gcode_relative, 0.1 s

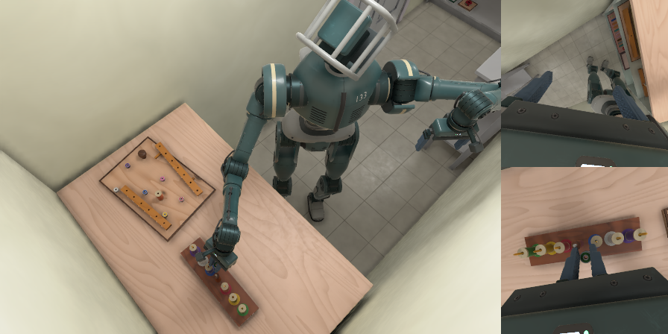R 564 -433 145, 26 -29 -92, -74 -68 0, 19. L 289 279 454, 0 0 -100, 0 -100 0, 110. Base. Camera 828 -302 1421, -45 0 -89, 3 100 -1

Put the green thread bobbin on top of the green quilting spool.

T1 G91 G1 X20.8 Y13.5 Z-0.7 A0.1 B-0.1 C4.0 S17.0
